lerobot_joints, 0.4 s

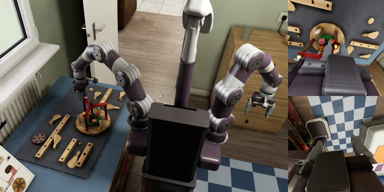R joints 52 0 6 128 1 46 -53, 226 -378 305, 0 0 -100, 0 -100 0, 94. L joints 65 29 21 86 -1 43 22, 245 605 179, 0 0 -100, 100 -6 0, 28. Torso joints 666. Base. Camera -796 49 1166, 75 13 -65, 21 -98 5
{"right_j1.pos": 52.3, "right_j2.pos": 0.1, "right_j3.pos": 6.4, "right_j4.pos": 128.0, "right_j5.pos": 0.9, "right_j6.pos": 46.3, "right_j7.pos": -52.8, "right_grip.pos": 100, "left_j1.pos": 64.8, "left_j2.pos": 29.1, "left_j3.pos": 21.4, "left_j4.pos": 85.6, "left_j5.pos": -1.1, "left_j6.pos": 42.8, "left_j7.pos": 22.5, "left_grip.pos": 29, "t1.pos": 666.5, "forward.pos": 0.0, "left.pos": 0.0, "turn_left.pos": 0.0}

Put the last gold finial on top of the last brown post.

{"right_j1.pos": 52.3, "right_j2.pos": 0.2, "right_j3.pos": 6.4, "right_j4.pos": 128.0, "right_j5.pos": 0.9, "right_j6.pos": 46.3, "right_j7.pos": -52.9, "right_grip.pos": 100, "left_j1.pos": 64.7, "left_j2.pos": 27.5, "left_j3.pos": 20.5, "left_j4.pos": 85.9, "left_j5.pos": -1.1, "left_j6.pos": 44.9, "left_j7.pos": 22.5, "left_grip.pos": 29, "t1.pos": 666.5, "forward.pos": -0.2, "left.pos": 0.0, "turn_left.pos": 0.0}
